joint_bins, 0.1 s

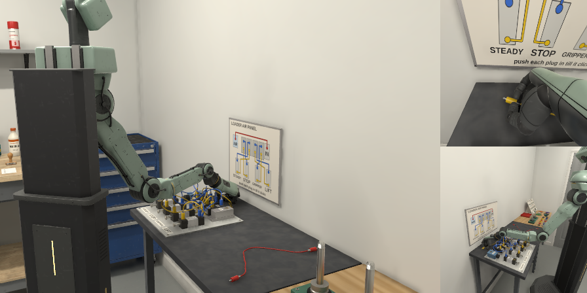R joints 25 26 71 -10 -52 56, 748 -305 -10, 45 18 -88, 37 -93 0, 0, tips 23 43 126, 25 70 128, 8 52 84, -13 48 74. Torso joints 668. Base. Camera -1187 -768 651, 95 24 -19, 25 -97 0

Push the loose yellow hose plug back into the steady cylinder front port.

128 128 135 129 121 127 0 128 125 130 128 131 130 128 128 126 128 129 127 128 128 128 128
